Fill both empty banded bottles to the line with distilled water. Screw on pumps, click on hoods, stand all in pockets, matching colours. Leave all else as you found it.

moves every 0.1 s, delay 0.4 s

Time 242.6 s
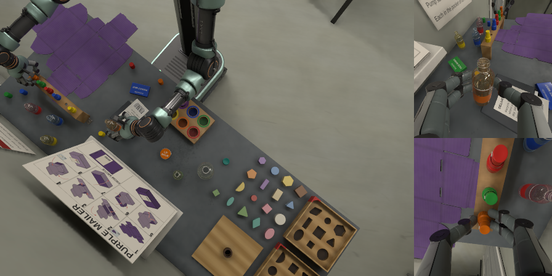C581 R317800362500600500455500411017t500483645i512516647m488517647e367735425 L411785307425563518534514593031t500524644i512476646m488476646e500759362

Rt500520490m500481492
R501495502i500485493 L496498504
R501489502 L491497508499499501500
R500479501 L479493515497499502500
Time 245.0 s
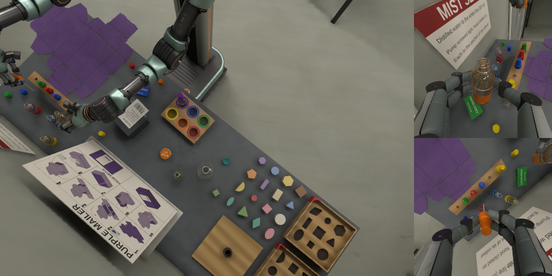C581 R331755343504598481530481407013t500486645i512516646m488516646e371727416 L369770310416554499518530594031t500524644i512476646m488476646e468755371

R520484485494481500500
R521484485494481500500
R522484485493482500500
R522484486493482500500
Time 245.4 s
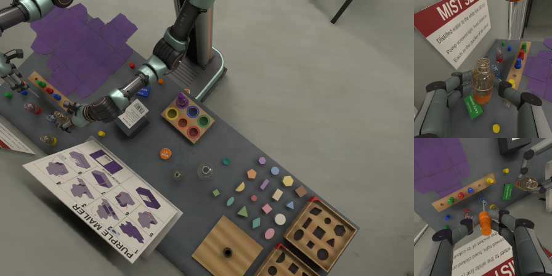C581 R338750337509596475551474418013t500486645i512516646m488516646e373725413 L369770310416554499518530594031t500524644i512476646m488476646e468755371

R522484486493481500500
R520485487494482500500
R520486488494484500500
R516488491495487501500t500519491m500480491
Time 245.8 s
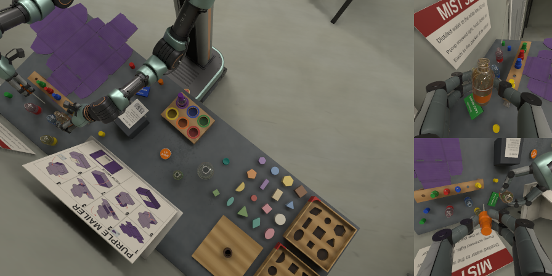C581 R348743329518594469573467440013t500486645i512516646m488516646e376720410 L369770310416554499518530594031t500524644i512476646m488476646e468755371

R511492495496491501500
R506496499498496500500
hold
R501498501
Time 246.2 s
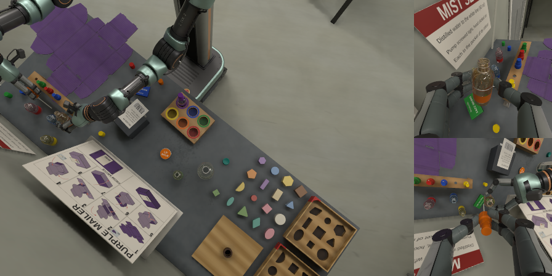C581 R356737324524591467585463461013t500486645i512516646m488516646e378716407 L369770310416554499518530594031t500524644i512476646m488476646e468755371

hold
hold
hold
hold
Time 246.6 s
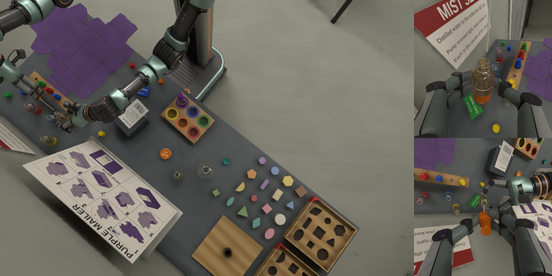C581 R357737323526591466586463465013t500486645i512516646m488516646e378716407 L369770310416554499518530594031t500524644i512476646m488476646e468755371

hold
hold
hold
hold
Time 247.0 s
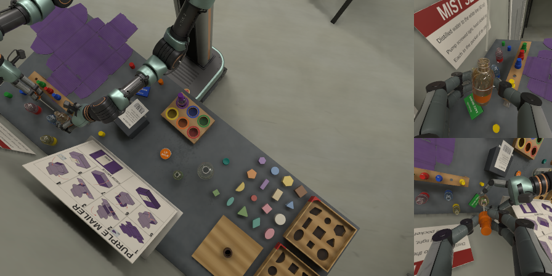C581 R357736323526591466586463465013t500486645i512516646m488516646e378715407 L369770310416554499518530594031t500524644i512476646m488476646e468755371

R501499502
hold
hold
hold
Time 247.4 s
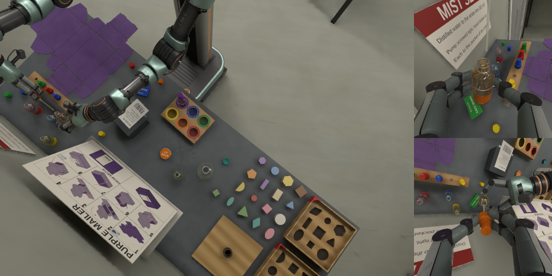C581 R357737323526591466586463465013t500486645i512516646m488516646e378716407 L369770310416554499518530594031t500524644i512476646m488476646e468755371

hold
hold
hold
hold
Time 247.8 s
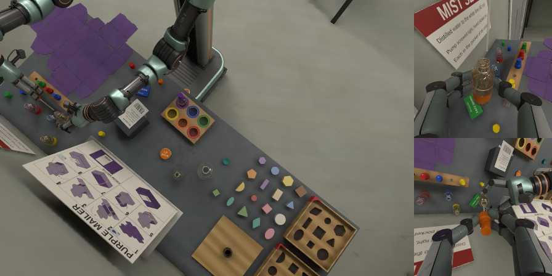C581 R357737323526591466586463465013t500486645i512516646m488516646e378716407 L369770310416554499518530594031t500524644i512476646m488476646e468755371

hold
hold
hold
hold
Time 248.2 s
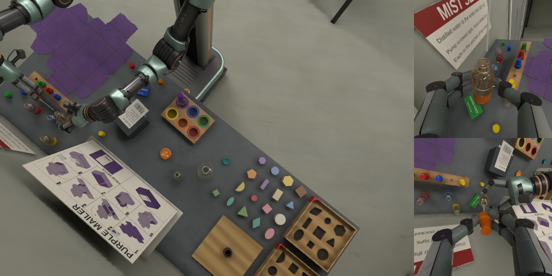C581 R357737323526591466586463465013t500486645i512516646m488516646e378716407 L369770310416554499518530594031t500524644i512476646m488476646e468755371

hold
hold
hold
hold
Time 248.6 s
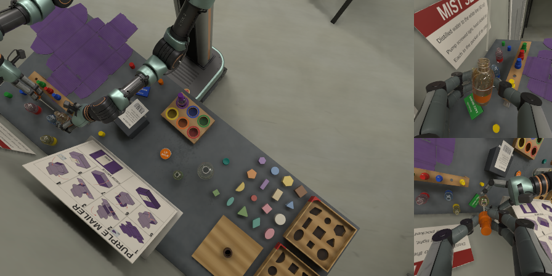C581 R357737323526591466586463465013t500486645i512516646m488516646e378716407 L369770310416554499518530594031t500524644i512476646m488476646e468755371

hold
hold
hold
hold
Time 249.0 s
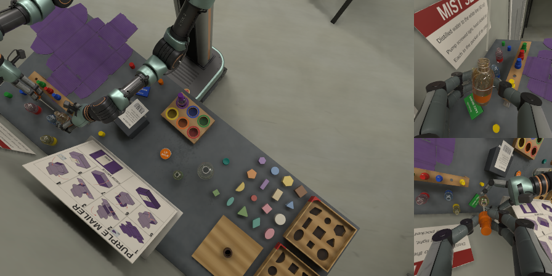C581 R357737323526591466586463465013t500486645i512516646m488516646e378716407 L369770310416554499518530594031t500524644i512476646m488476646e468755371

hold
R503501499500500502500
R505504496501500503500
R506506495
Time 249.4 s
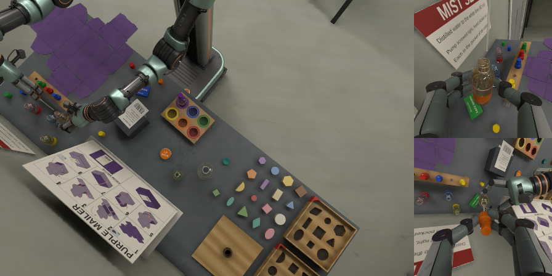C581 R357737323526591466586463465013t500486645i512516646m488516646e378716407 L369770310416554499518530594031t500524644i512476646m488476646e468755371

R504507496500501501500
R503509497
R504512498
R505518496
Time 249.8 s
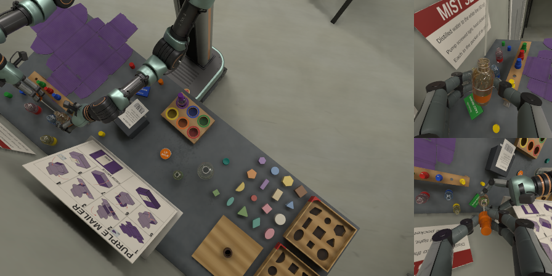C581 R359738321523592467587465464013t500486645i512516646m488516646e379715406 L369770310416554499518530594031t500524644i512476646m488476646e468755371

R507524494t500518492m500479491
R507524493
R507523494
R505519495
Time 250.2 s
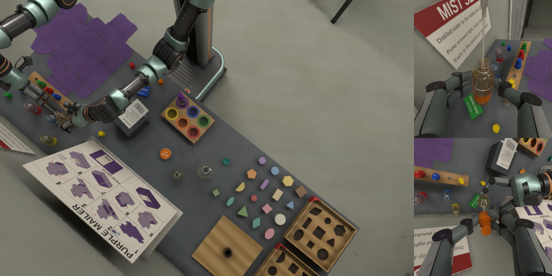C581 R360744319523592467587465464013t500486645i512516646m488516646e381717406 L369770310416554499518530594031t500524644i512476646m488476646e468755371

R504515497
R503509498
R503507499
R503504500499497502500
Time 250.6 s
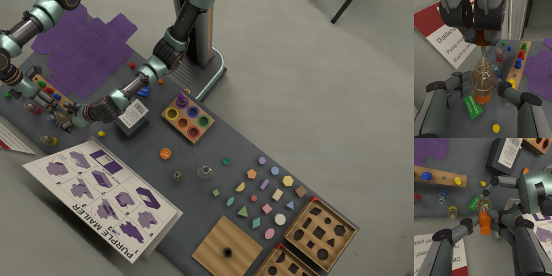C581 R362754316523592467587465464013t500485645i512515646m488516646e383718406 L369770310416554499518530594031t500524644i512476646m488476646e468755371

R502502501498492503500
R502502501496482506500
R501502500494473510500t500522489i500484493m500478489
R502502500492466513500t500525487i500482492m500476488
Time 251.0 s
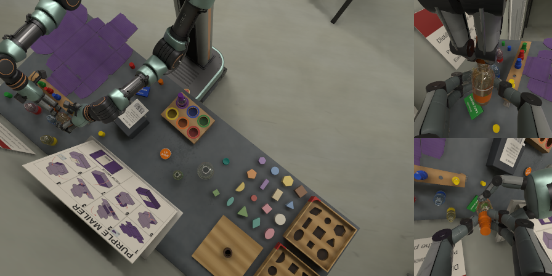C581 R363757315523592467587466465013t500485645i512515645m488515646e383718406 L369770310416554499518530594031t500524645i512476646m488476646e468755371

R502502500491463513500t500528485i500480491m500474487
R503503500491462513500
R502503501490462514500
R503503501491463514500
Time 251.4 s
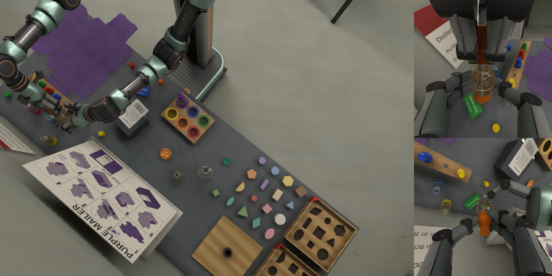C581 R363758314522592467596474493012t500485645i512515645m488515646e383717405 L369771310416554499518530594031t500525645i512476646m488476646e468755371

R503504501492465513500
R503503500493470511500
R503503501494477508500
R502503502496487505500
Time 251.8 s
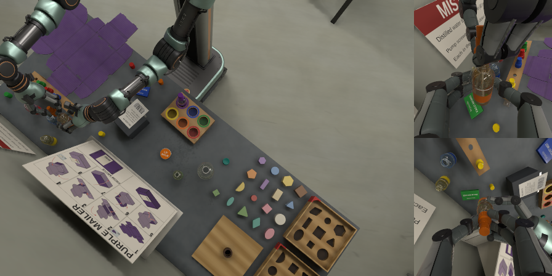C581 R363758313523592467586497550012t500485645i512515645m488514645e383717405 L369771310416554499518530594031t500525645i512476646m488476646e468755371

hold
hold
Ri500479491m500477489
hold
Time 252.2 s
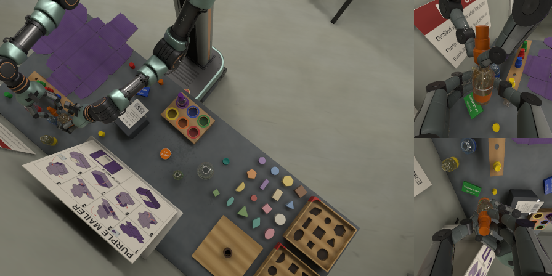C581 R364758313523592467565511575012t500485645i512515645m488514645e383716405 L369771310416554499518530594031t500524645i512476646m488476646e468755371

hold
hold
R502503502
R501499503501503499500
